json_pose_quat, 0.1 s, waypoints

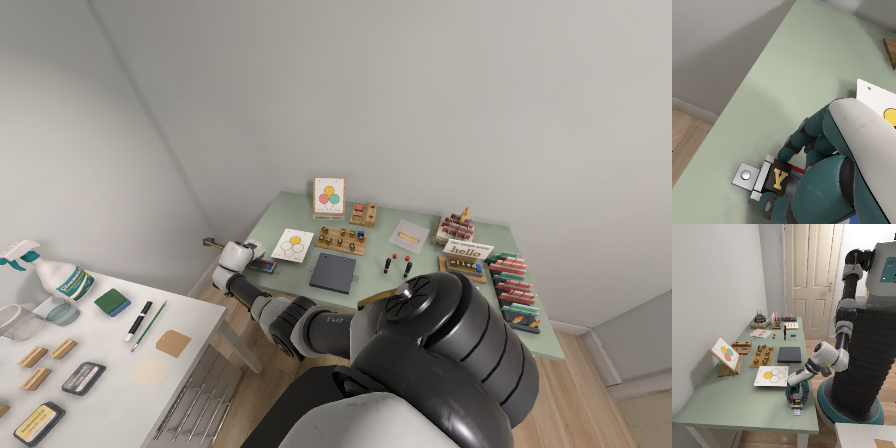R 634 -261 834, 30 14 -95, 41 -91 0, 19, tips 15 24 125, 15 71 126, 6 44 63, -10 43 56, -22 42 51. Base. Head -51 44. Camera 45 -67 1531, 45 -56 -70, -78 -63 0
{"arm": {"position": [0.634, -0.261, 0.834], "rotation": [0.036, -0.965, -0.205, -0.161], "gripper": 0.019, "thumb": [0.015, 0.024, 0.125], "index": [0.015, 0.071, 0.126], "middle": [0.006, 0.044, 0.063], "ring": [-0.010, 0.043, 0.056], "little": [-0.022, 0.042, 0.051]}, "base": [0.000, 0.000, 0.000], "head": [-0.889, 0.767]}

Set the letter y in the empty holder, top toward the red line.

{"arm": {"position": [0.633, -0.260, 0.833], "rotation": [0.032, -0.966, -0.202, -0.158], "gripper": 0.023, "thumb": [0.015, 0.020, 0.125], "index": [0.015, 0.072, 0.126], "middle": [0.006, 0.044, 0.072], "ring": [-0.010, 0.041, 0.062], "little": [-0.021, 0.039, 0.058]}, "head": [-0.874, 0.767]}
